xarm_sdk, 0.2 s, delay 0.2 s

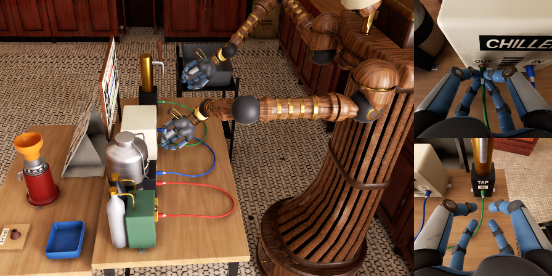R 697 -488 190, 76 -1 -64, -46 -70 -54, 44, tips 0 -32 179, 32 0 179, 0 32 179, -32 0 179. L 827 -99 68, 72 0 -69, 49 -71 51, 12, tips 0 16 176, 16 -2 176, 1 -16 177, -16 0 177. Base. Camera 813 1415 1216, -10 -80 -59, -99 10 4
right.set_servo_cartesian([696.5, -488.1, 189.8, -140.0, -32.7, -57.7])
right.set_gripper_position(192)
right.move_thumb(0.0, -32.1, 179.3)
right.move_index(31.8, -0.3, 179.1)
right.move_middle(-0.3, 31.6, 179.0)
right.move_ring(-31.6, -0.1, 178.9)
left.set_servo_cartesian([826.9, -99.3, 67.6, 143.6, -30.6, 55.4])
left.set_gripper_position(50)
left.move_thumb(0.0, 15.6, 176.4)
left.move_index(16.3, -2.1, 176.4)
left.move_middle(0.7, -15.5, 176.5)
left.move_ring(-15.6, 0.3, 176.6)
base.move(0.0, 0.0, 0.0)

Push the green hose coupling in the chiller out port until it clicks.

right.set_servo_cartesian([697.3, -488.2, 189.1, -140.0, -32.7, -57.6])
right.move_thumb(0.0, -31.9, 179.2)
right.move_index(32.0, -0.3, 179.2)
right.move_middle(-0.3, 32.0, 179.2)
right.move_ring(-32.4, -0.1, 178.8)
left.set_servo_cartesian([845.3, -99.0, 68.0, 143.8, -30.5, 55.3])
left.set_gripper_position(0)
left.move_thumb(0.0, 1.0, 168.1)
left.move_index(-7.4, -0.3, 161.0)
left.move_middle(0.4, 8.7, 160.8)
left.move_ring(8.2, 0.4, 160.6)
